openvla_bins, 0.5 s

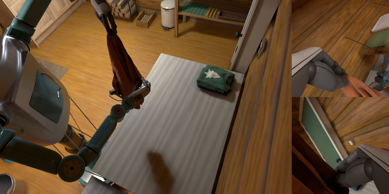R -16 -84 964, 6 -67 74, 97 -15 -21, 0, tips 13 42 124, 22 47 125, 4 49 126. L -134 -246 743, 24 74 63, -49 -47 74, 0, tips 14 -39 125, 22 -50 126, 4 -47 126. Base. Camera 1223, -11 -55 -83

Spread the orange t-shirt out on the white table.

140 153 90 89 171 142 0 128 128 128 128 128 128 128 128 128 116 150 112 123 111 117 0 128 128 128 128 128 128 128 128 128 128 128 128
